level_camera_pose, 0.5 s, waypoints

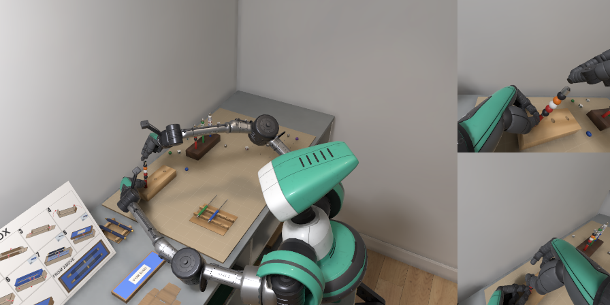R -317 892 1220, -58 81 -7, -12 0 99, 10, tips 15 29 124, 15 65 125, 6 43 72, -9 41 62, -21 40 57. L -333 1016 1202, 44 52 73, 86 0 -52, 0, tips 14 -42 124, 17 -50 125, 6 -43 68, -10 -41 61, -21 -40 55. Base. Camera 1092, 0 58 81, 100 -1 0
R421723555442581493488500599010t500500500i500500500m500500500r500500500l500500500 L417754551544552573586500448000t500500500i500500500m500500500r500500500l500500500 B500500500

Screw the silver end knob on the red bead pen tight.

R422721558455581462435500576010i500500499m500500502r499500504l500500502 Lt502495499i501505498m500500501l500499501
